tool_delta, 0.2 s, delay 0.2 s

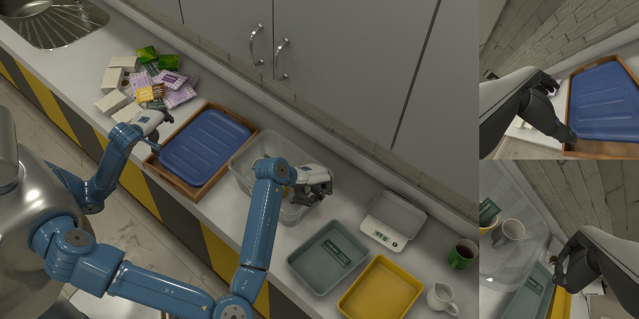R 172 1391 823, 29 91 -28, 75 -4 66, 0, tips 24 55 155, 27 71 156, 9 64 89, -15 61 80, -31 60 72. L -400 1422 1158, 8 97 23, -29 25 -92, 130, tips 21 9 177, 30 -142 178, 6 -143 178, -18 -143 173, -39 -142 148. Camera 1612, -5 81 59, 100 7 0

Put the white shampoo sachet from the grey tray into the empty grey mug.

R575546478488488473500t502507496i501494497m500499500r500500500l501500500 L500500500500500500501t500500500i500501500m500499500r500500500l500499500
